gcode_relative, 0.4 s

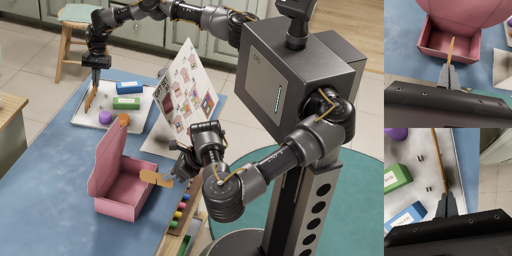R 481 -698 47, 15 24 -96, 84 -54 0, 2. L 460 -9 135, 46 -42 -78, -67 -74 1, 2. Base. Camera 1001 1154 1365, -37 -69 -62, -91 42 7

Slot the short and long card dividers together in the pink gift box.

T1 G91 G1 X-3.7 Y-5.3 Z6.9 A0.0 B0.0 C0.0 S0.0
T2 G91 G1 X0.0 Y0.0 Z0.0 A0.0 B0.0 C0.0 S0.0
